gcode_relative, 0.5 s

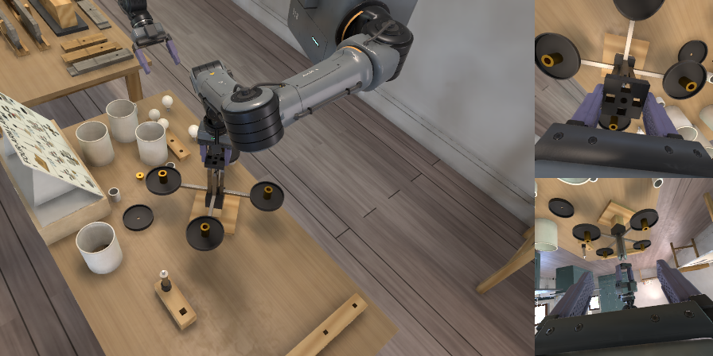R 435 -253 390, -25 74 -62, -95 -31 0, 94. L 350 95 298, 0 0 -100, 90 -43 -1, 58. Base. Camera 558 813 1145, -30 -56 -77, -93 34 12

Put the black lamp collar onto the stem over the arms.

T2 G91 G1 X0.1 Y0.0 Z-8.0 A0.0 B0.0 C0.0 S47.7
